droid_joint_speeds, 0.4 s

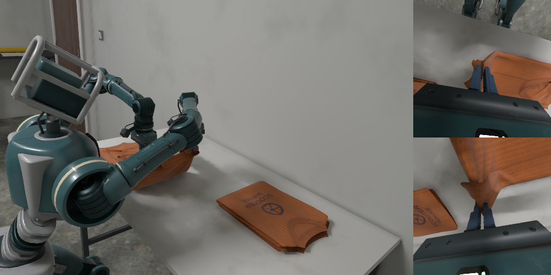R joints 114 4 -103 61 -73 87 -126, 561 -3 971, 17 -1 -99, 0 100 -1, 8. L joints 126 16 -98 109 123 -82 88, 326 -4 968, 0 0 -100, 1 100 0, 7. Torso joints 259. Base. Camera -206 -924 1491, 63 69 -37, 76 -65 8

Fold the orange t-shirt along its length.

[0.03, -0.12, 0.04, -0.17, 0.03, 0.07, -0.04, 0.94, 0.04, 0.11, 0.04, 0.03, 0.05, -0.09, -0.05, 0.94, 0.000, 0.000, 0.000, 0.000]
